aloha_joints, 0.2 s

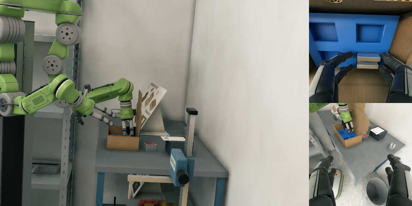R joints 9 -16 41 92 111 -137 64, 445 -46 196, 9 82 -57, 99 -1 13, 126, tips 18 -74 147, 18 74 147, -18 74 147, -18 -74 147. L joints 30 -23 30 104 45 -128 -41, 367 363 41, 13 8 -99, -54 84 0, 67, tips 19 58 147, 18 -25 146, -18 -25 147, -18 55 147. Torso joints 805. Base. Camera 1371 -1410 537, -44 89 -15, 89 45 8
[0.519, -0.394, 0.524, 1.807, 0.788, -2.229, -0.721, 0.53, 0.019, 0.058, 0.147, 0.018, -0.025, 0.146, -0.018, -0.025, 0.147, -0.018, 0.055, 0.147, 0.157, -0.272, 0.709, 1.611, 1.936, -2.390, 1.115, 1.00, 0.018, -0.074, 0.147, 0.018, 0.074, 0.147, -0.018, 0.074, 0.147, -0.018, -0.074, 0.147, 0.805, 0.000, 0.000, 0.000]

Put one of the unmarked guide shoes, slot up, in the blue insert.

[0.519, -0.393, 0.523, 1.807, 0.786, -2.228, -0.722, 0.49, 0.019, 0.057, 0.147, 0.018, -0.022, 0.147, -0.018, -0.025, 0.147, -0.018, 0.055, 0.147, 0.156, -0.272, 0.709, 1.611, 1.935, -2.389, 1.115, 1.00, 0.018, -0.074, 0.147, 0.018, 0.074, 0.147, -0.018, 0.074, 0.147, -0.018, -0.074, 0.147, 0.805, 0.000, 0.000, 0.000]
